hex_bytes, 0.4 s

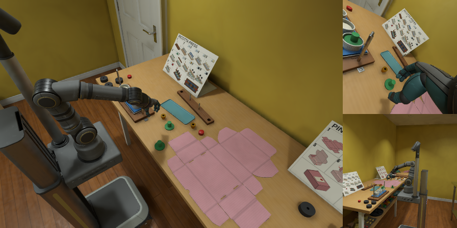R -100 735 749, 0 100 1, 64 0 77, 38, tips 13 14 104, 20 64 106, 5 65 105. Base. Camera 1780, 0 71 71, 100 0 0

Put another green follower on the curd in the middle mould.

54267EADE8097F692288A800800800800800800800800800800800800
